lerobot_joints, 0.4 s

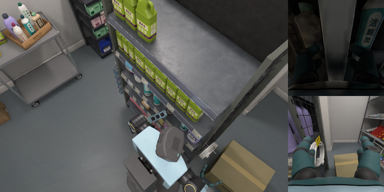R joints -47 67 -38 125 80 75 42, 291 -279 105, 100 1 0, 1 -100 0, 112, tips 19 -67 131, 19 67 130, -19 67 130, -19 -67 131. L joints -2 19 -13 90 88 18 21, 603 277 101, 100 7 0, 7 -100 0, 39, tips 18 27 130, 19 -29 131, -19 -29 131, -19 27 130. Torso joints 733. Base. Camera -175 -181 1655, 28 39 -88, 77 -63 -3
{"right_j1.pos": -47.2, "right_j2.pos": 67.5, "right_j3.pos": -38.2, "right_j4.pos": 124.9, "right_j5.pos": 79.9, "right_j6.pos": 74.8, "right_j7.pos": 41.8, "right_grip.pos": 100, "right_thumb_x.pos": 18.9, "right_thumb_y.pos": -67.0, "right_thumb_z.pos": 130.5, "right_index_x.pos": 18.6, "right_index_y.pos": 67.1, "right_index_z.pos": 130.3, "right_middle_x.pos": -18.6, "right_middle_y.pos": 67.2, "right_middle_z.pos": 130.3, "right_ring_x.pos": -18.6, "right_ring_y.pos": -66.8, "right_ring_z.pos": 130.7, "left_j1.pos": -2.3, "left_j2.pos": 18.6, "left_j3.pos": -13.0, "left_j4.pos": 90.5, "left_j5.pos": 87.7, "left_j6.pos": 17.9, "left_j7.pos": 21.0, "left_grip.pos": 35, "left_thumb_x.pos": 18.5, "left_thumb_y.pos": 26.7, "left_thumb_z.pos": 130.2, "left_index_x.pos": 18.6, "left_index_y.pos": -28.6, "left_index_z.pos": 130.8, "left_middle_x.pos": -18.6, "left_middle_y.pos": -29.0, "left_middle_z.pos": 130.8, "left_ring_x.pos": -18.6, "left_ring_y.pos": 27.1, "left_ring_z.pos": 130.5, "t1.pos": 733.0, "forward.pos": 0.0, "left.pos": 0.0, "turn_left.pos": 0.0}

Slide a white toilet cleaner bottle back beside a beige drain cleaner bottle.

{"right_j1.pos": -47.2, "right_j2.pos": 67.5, "right_j3.pos": -38.3, "right_j4.pos": 124.8, "right_j5.pos": 79.7, "right_j6.pos": 75.0, "right_j7.pos": 41.9, "right_grip.pos": 100, "right_thumb_x.pos": 19.0, "right_thumb_y.pos": -67.6, "right_thumb_z.pos": 130.8, "right_index_x.pos": 18.6, "right_index_y.pos": 67.4, "right_index_z.pos": 130.7, "right_middle_x.pos": -18.6, "right_middle_y.pos": 67.2, "right_middle_z.pos": 130.3, "right_ring_x.pos": -18.6, "right_ring_y.pos": -66.7, "right_ring_z.pos": 130.8, "left_j1.pos": 8.5, "left_j2.pos": 17.4, "left_j3.pos": -13.3, "left_j4.pos": 77.9, "left_j5.pos": 85.7, "left_j6.pos": 18.2, "left_j7.pos": 24.5, "left_grip.pos": 22, "left_thumb_x.pos": 18.5, "left_thumb_y.pos": 6.5, "left_thumb_z.pos": 123.4, "left_index_x.pos": 18.6, "left_index_y.pos": 4.6, "left_index_z.pos": 117.5, "left_middle_x.pos": -18.6, "left_middle_y.pos": 5.3, "left_middle_z.pos": 117.1, "left_ring_x.pos": -18.6, "left_ring_y.pos": -4.8, "left_ring_z.pos": 117.5, "t1.pos": 733.2, "forward.pos": 0.0, "left.pos": 0.2, "turn_left.pos": 0.0}
